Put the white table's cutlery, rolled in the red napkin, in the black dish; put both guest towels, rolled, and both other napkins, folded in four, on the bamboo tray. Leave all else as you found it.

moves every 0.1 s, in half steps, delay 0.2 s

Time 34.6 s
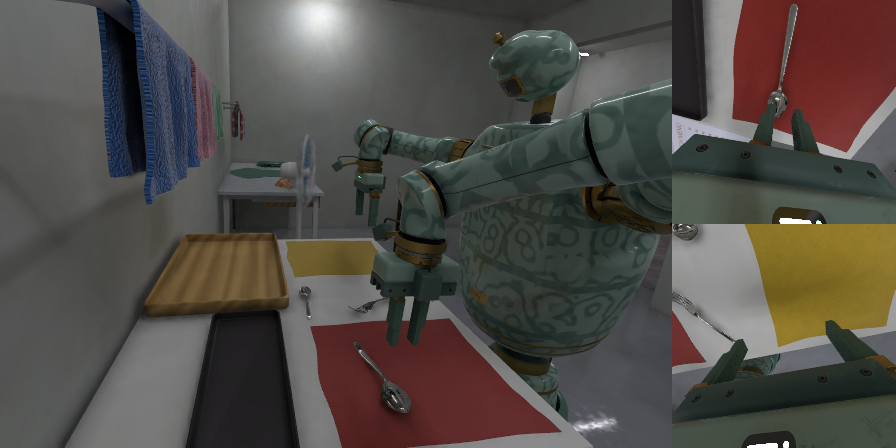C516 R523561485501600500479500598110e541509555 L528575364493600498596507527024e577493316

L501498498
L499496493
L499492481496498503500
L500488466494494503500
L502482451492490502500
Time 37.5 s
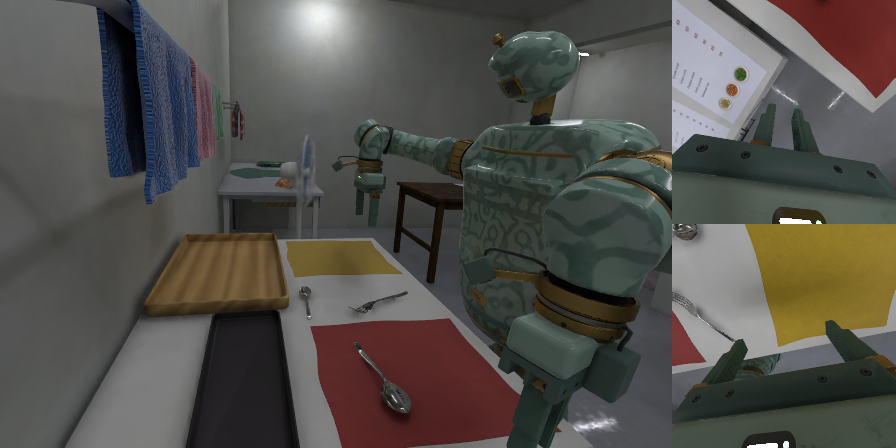C516 R523561485501600500479500598110e541509555 L545570317489599501585509551024e620526301

L468490537496522503500e454510505
L470488534495520502500e457502504
L474488527495518502500e460502506
L477488522495516502500e465502506
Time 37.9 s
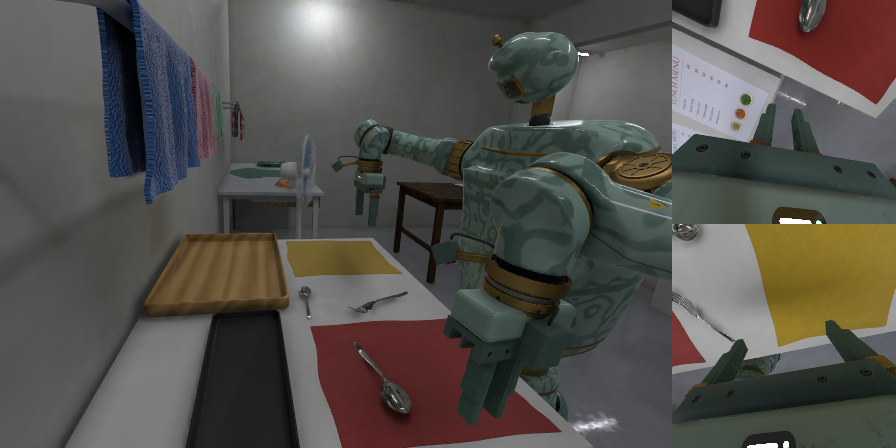C516 R523561485500600500479500598110e541509555 L537568326487599501593512536024e610528301

L483490518496512500500e473494504
L487492516496510500500e478494502
L490492510497506501500e485498503
L494496506499504502500e492500502
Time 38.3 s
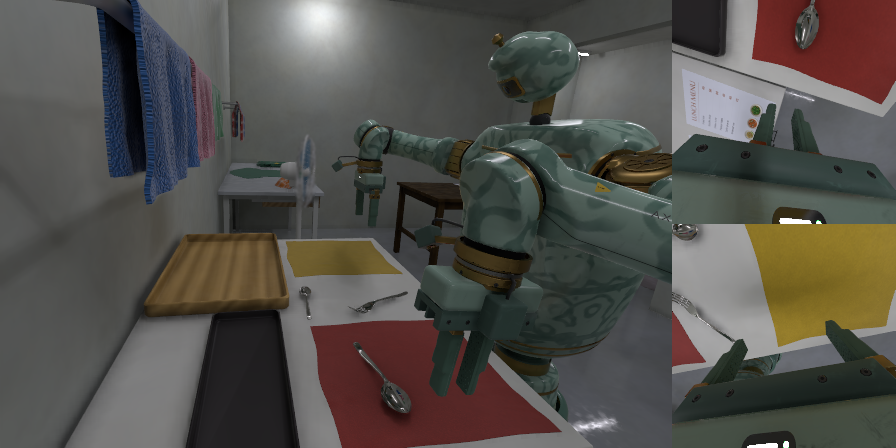C516 R523561485501600500479500598110e541509555 L533566330487599498596513525024e603528302

Le500498500
hold
hold
hold
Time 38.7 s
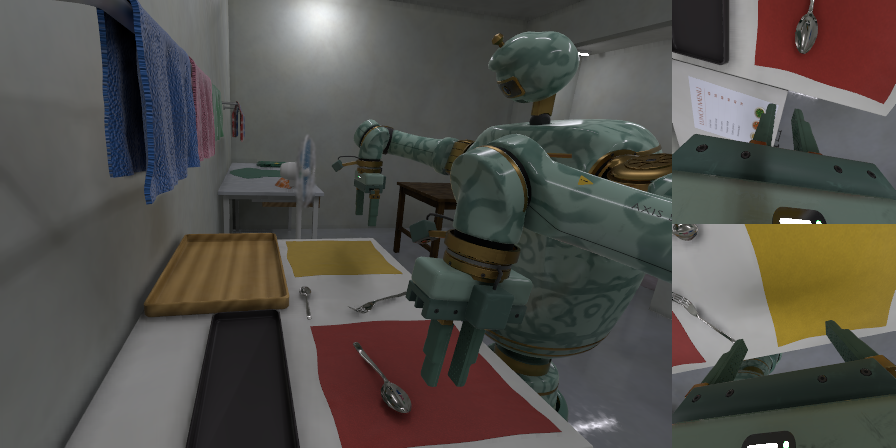C516 R523561485501600500479500598110e541509555 L531566332486599497597514522024e603528302

R501500498
R502500492496502498500
R505502482492502493500
R509504475489504492500
R512504466485506490500
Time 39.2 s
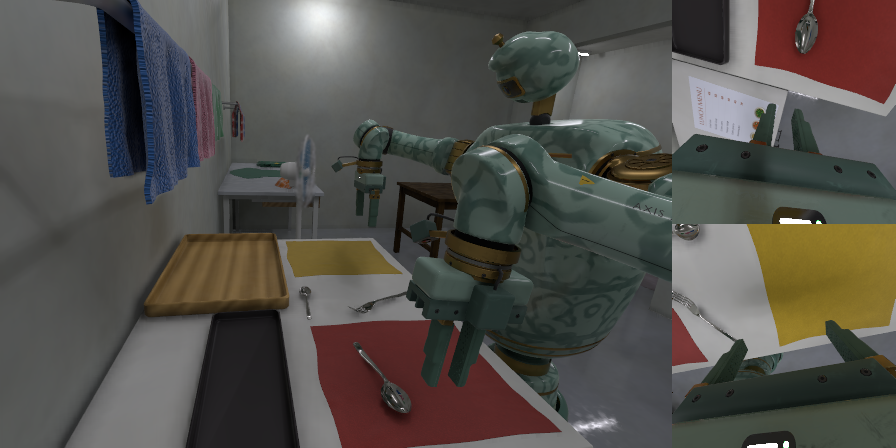C516 R524562483503600497480503598110e540510555 L531566331486599497597514522024e603528302

R513504455483508486500 L502498501
R516502445478510481500e487504491
R521500436473514478500e488506489
R521494427470520475500e486510488
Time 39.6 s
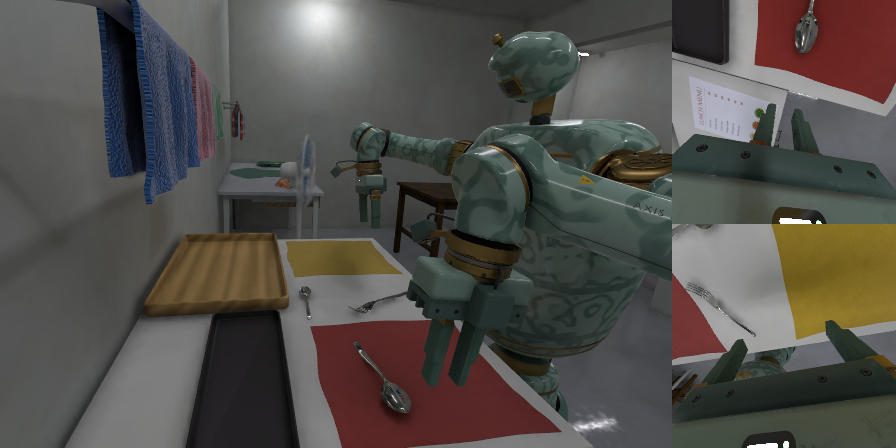C516 R527563474513598484486517598110e538511553 L531566332486599497597514522024e603527302

R523488419467524468500e483512481
R522480409466528463500e483514486
R520472401462534457500e481518481
R513462398462540449500e481522481
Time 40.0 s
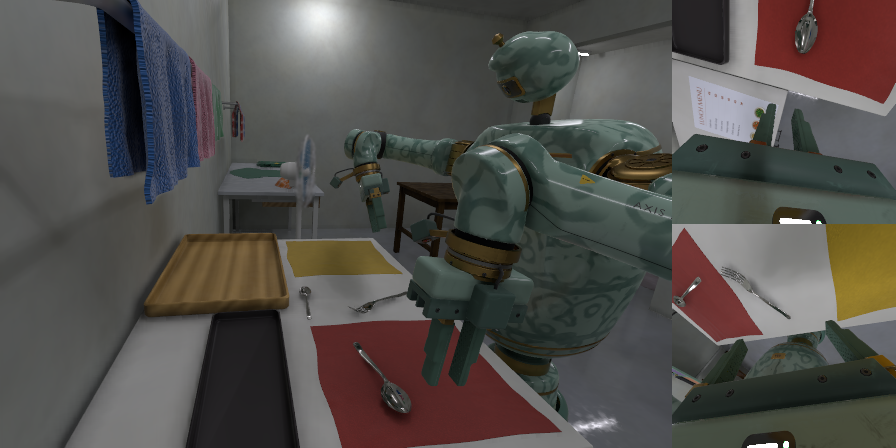C516 R532560456530586460510539591110e534514549 L531566332486599497597514522024e603528302

R502450396462546445500e479526475
R487442395463550439500e479528475
R468436396463556430500e480530473
R448436403465562422500e482532474
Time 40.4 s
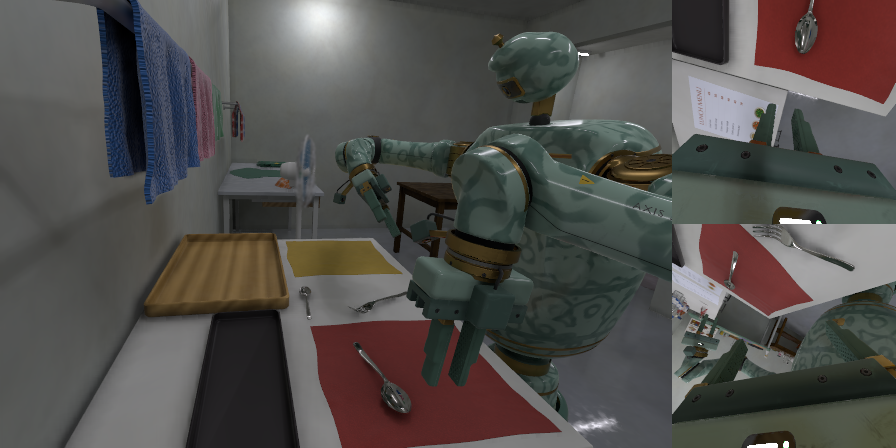C516 R532550433541556428556547568110e529519543 L531565332486599497597514522024e603528302

R425440411469566415500e483538473
R403450422473568408500e483540468
R390464435476568402500e484538466
R384484450481566401500e484534466
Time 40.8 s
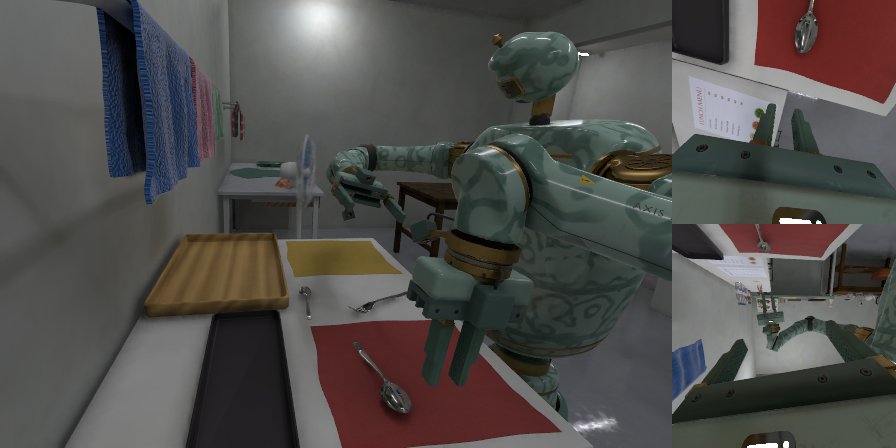C516 R517538414523517404597506524110e525525536 L531565332486599497597514522024e603527302

R381504463484562400500e485532465
R386522472487560399500
R398540478489556398500
R414552483492554398500
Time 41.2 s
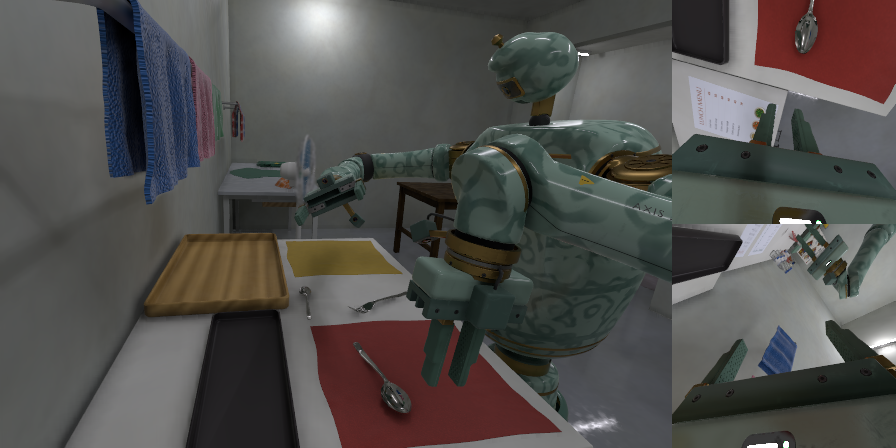C516 R492538404483504401576437485110e521531528 L531565332486599497597514522024e603528302

R431564485496550400500e486516454
R448574490498548403500e488514455
R465584497503548406500e489510458
R481588506509550412500e489506458
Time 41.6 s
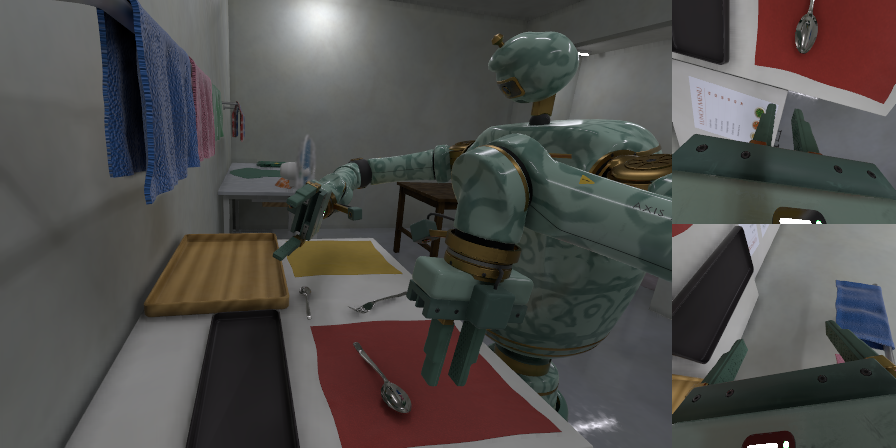C516 R477552400458525412503404471110e518535519 L531566332486599497597514522024e603527302

R497588514517548418500e491504458
R509582525523546428500e493502462
R518572535529540438500e494500465
R524556540531534451500e496500470
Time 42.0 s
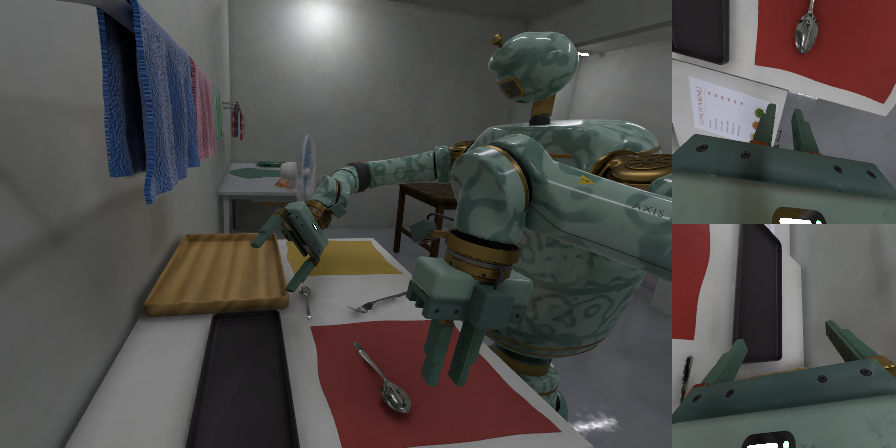C516 R475571403457561434438427473110e516536510 L531565332486599497597514522024e603527302

R526544544532528458500e496498475
R526534544533524465500e496498477
R526522544531520472500e496496477
R525514541530514478500e497496480
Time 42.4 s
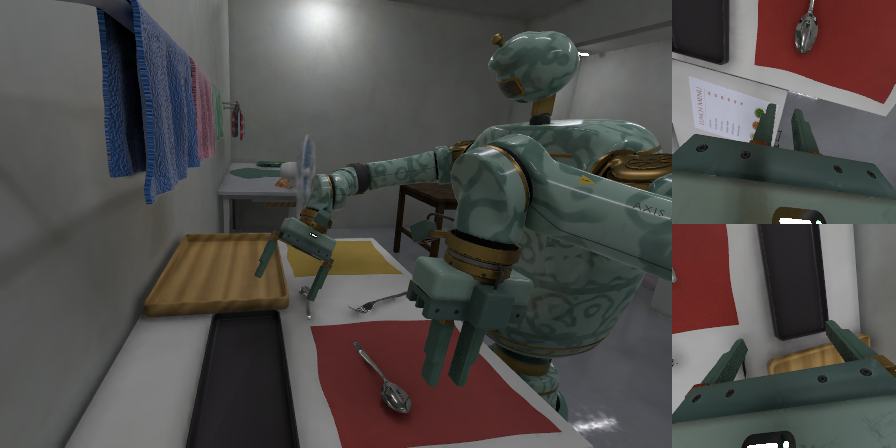C516 R480581412470586460413458476110e516536504 L531566332486599497597514522024e603528302

R525508538528510481500e498498483
R521504537525510484500e498498483
R519502531522508485500e499498486
R517498527520504488500e500498488
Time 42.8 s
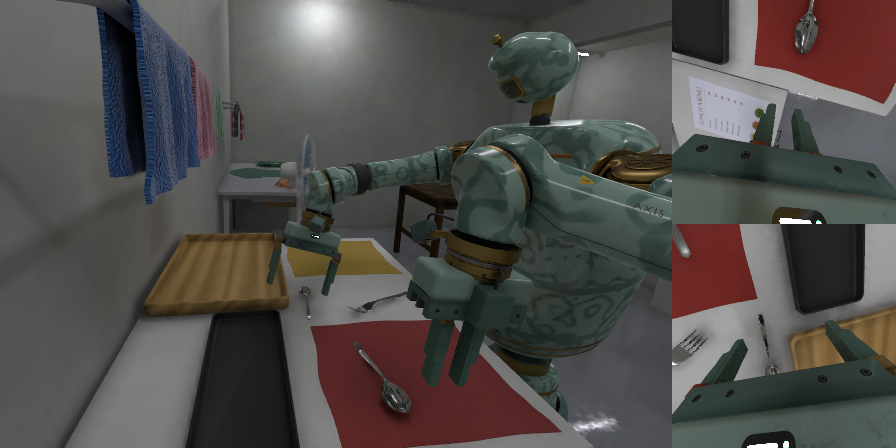C516 R485584420481596481405477478110e515536501 L531566332486599497597514522024e603528302

R514496524516502491500e500498488
R511496517513502493500e500498491
R508498514510502494500e499498493
R506498510509500496500e498498495
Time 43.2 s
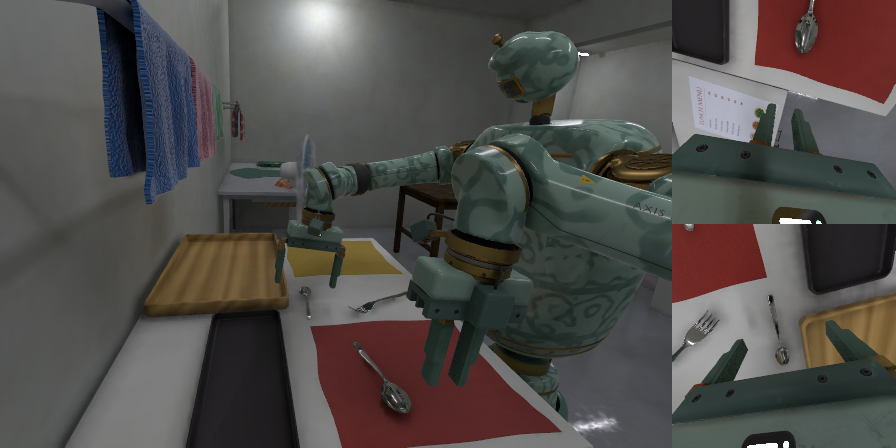C516 R488583425488599493403487478110e515536499 L531565332486599497597514522024e603527302

R503498506e500500496
R503498504
hold
hold
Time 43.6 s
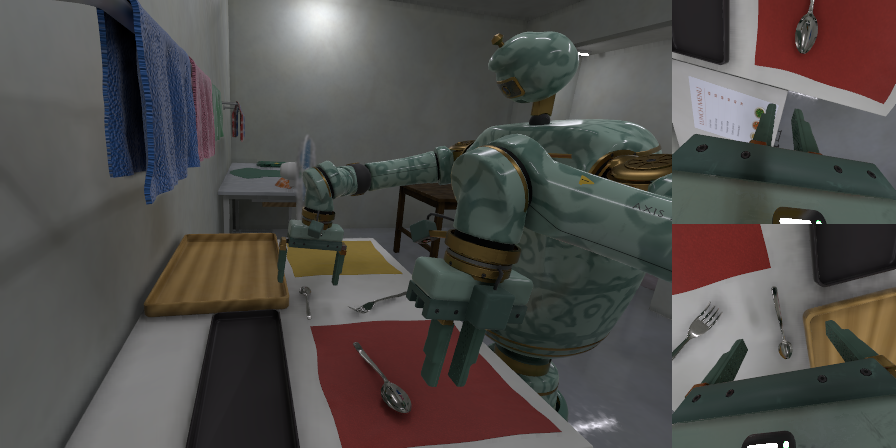C516 R489583427490599497403489477110e515536498 L531565331486599497597514522024e603527302

hold
R500504500501502498460
R499510502500502496460
R501516503501502494460
R501520503501504494460
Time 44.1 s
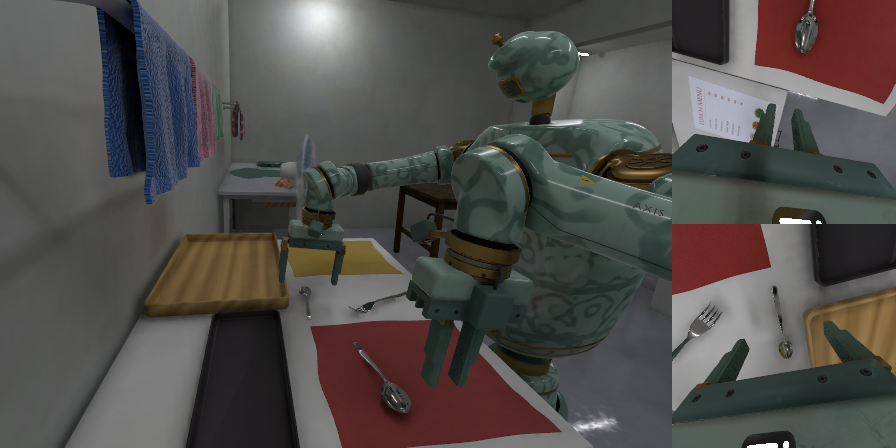C516 R489584427491600498403490478075e515536497 L531566332486599497597514522024e603527302

R499522502501504494479
R499522502500502496500
R499520502502502496500
R499520502501502498500
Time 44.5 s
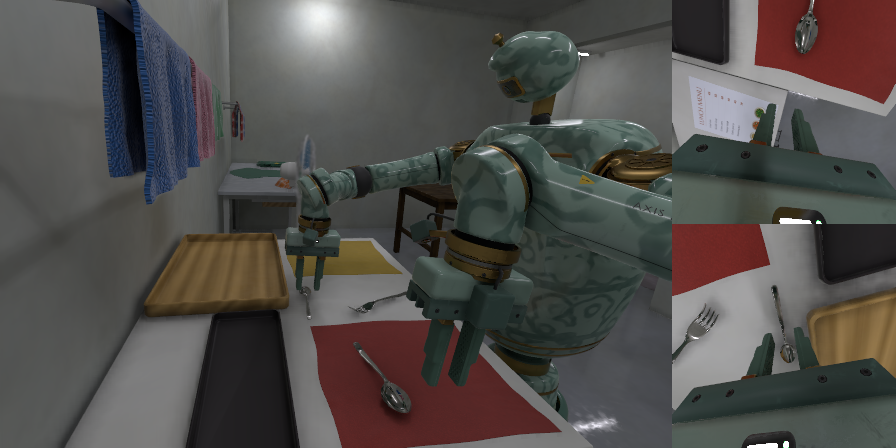C516 R489589427495600499402495481029e516538496 L531566332486599497597514522024e603527302

R501520503
R502518501
R502514501
R500510500
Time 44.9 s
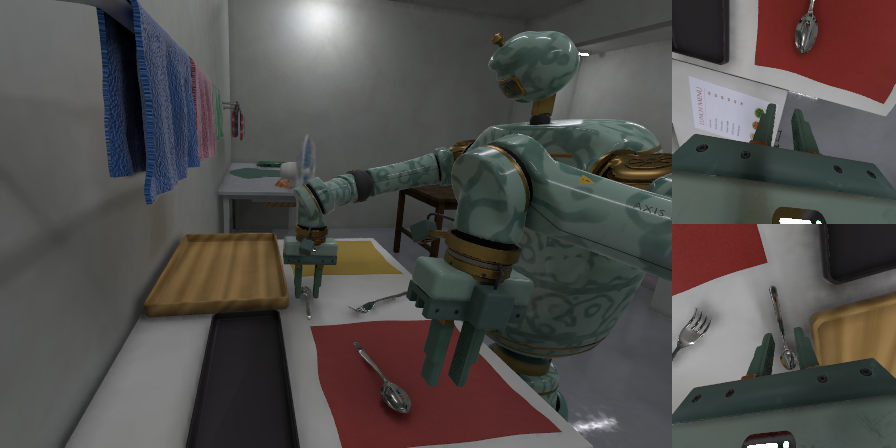C516 R489593428497600499402497481029e517541496 L531566332486599497597514522024e603527302

hold
hold
hold
hold
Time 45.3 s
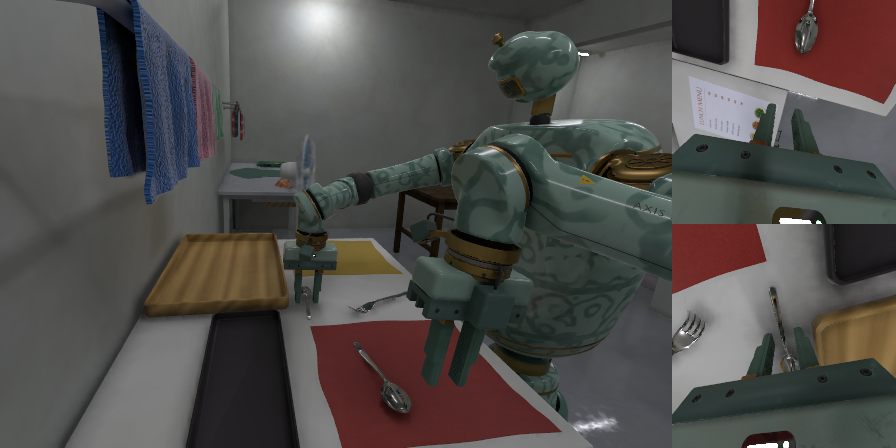C516 R489595428496600499402496481029e517542496 L531566332486599497597514522024e603527302

hold
R502498501
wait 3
R500500500
R500502500
R502506501
R502506501
R502506501
